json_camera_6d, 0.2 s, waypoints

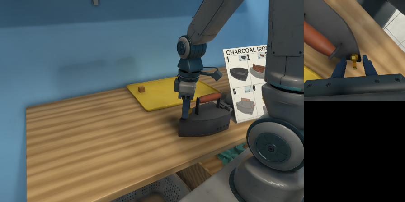R 119 35 727, 0 89 46, -27 45 -85, 41. Base. Camera 467, 0 -89 -46
{"arm": {"position": [0.119, 0.035, 0.727], "rotation": [0.964, 0.120, -0.238, -0.266, 0.446, -0.855], "gripper": 0.041}, "base": [0.000, 0.000, 0.000]}

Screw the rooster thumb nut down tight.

{"arm": {"position": [0.119, 0.020, 0.720], "rotation": [0.963, 0.120, -0.239, -0.268, 0.445, -0.854], "gripper": 0.041}, "base": [0.000, 0.000, 0.000]}
